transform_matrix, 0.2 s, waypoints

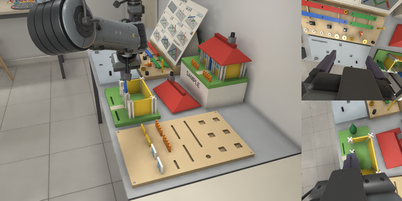R 164 -75 143, 0 50 -87, 100 -1 0, 5. L 300 280 196, 0 0 -100, 0 -100 0, 94. Base. Camera 2 -941 611, 24 80 -55, 95 -30 -1
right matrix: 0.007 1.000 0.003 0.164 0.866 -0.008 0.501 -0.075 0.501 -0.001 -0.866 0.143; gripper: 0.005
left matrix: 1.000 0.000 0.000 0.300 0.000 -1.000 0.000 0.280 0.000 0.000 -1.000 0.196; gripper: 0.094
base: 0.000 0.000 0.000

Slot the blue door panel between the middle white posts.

right matrix: 0.007 1.000 0.004 0.164 0.866 -0.008 0.500 -0.075 0.500 0.000 -0.866 0.120; gripper: 0.004
